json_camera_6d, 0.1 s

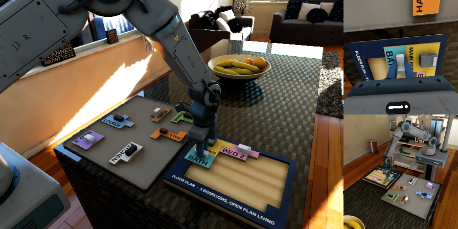R 102 124 686, 6 84 54, 54 -48 69, 19. Base. Camera 532, -6 -83 -55
{"arm": {"position": [0.102, 0.124, 0.686], "rotation": [-0.841, -0.254, 0.477, 0.538, -0.483, 0.691], "gripper": 0.019}, "base": [0.000, 0.000, 0.000]}

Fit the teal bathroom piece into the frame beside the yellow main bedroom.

{"arm": {"position": [0.102, 0.125, 0.688], "rotation": [-0.843, -0.255, 0.473, 0.535, -0.488, 0.690], "gripper": 0.000}, "base": [0.000, 0.000, 0.000]}
